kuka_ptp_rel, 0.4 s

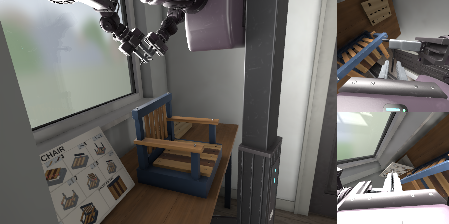R joints 122 33 -124 128 -20 -6 23, 410 69 523, 25 67 -70, -25 -66 -71, 4. L joints 92 66 -87 123 -61 37 -42, 360 96 534, -24 -66 -71, -24 -66 71, 20. Torso joints 944. Base. Camera -313 734 546, 64 -71 -29, -76 -65 -7

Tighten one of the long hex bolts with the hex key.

R: PTP_REL {A1 0.00, A2 0.08, A3 -0.04, A4 0.01, A5 0.03, A6 0.04, A7 -0.07}
R: GRIP(0.0)
L: PTP_REL {A1 5.95, A2 0.94, A3 1.52, A4 -2.53, A5 -10.03, A6 2.73, A7 -3.44}
